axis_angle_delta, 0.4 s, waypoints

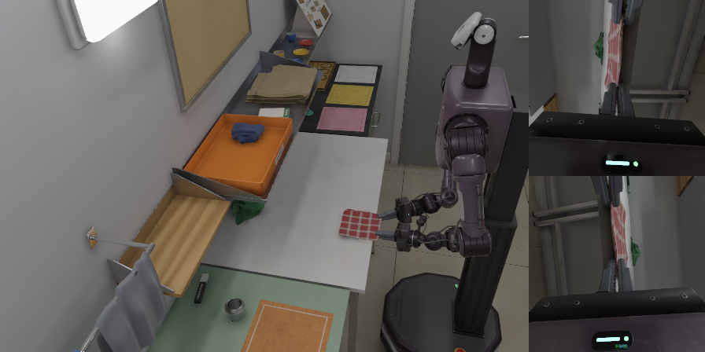R 304 -4 6, 90 41 -14, 16 0 99, 4. L 303 98 5, 98 -14 -16, -16 0 -99, 3. Base. Camera 258 1483 1324, 27 -76 -59, -96 -28 -8

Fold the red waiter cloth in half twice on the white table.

right position: 0.0 0.0 -0.1; gripper: 0.1
left position: -0.1 0.0 0.0; rotation: -0.04 0.95 -0.33 0.1; gripper: 0.0
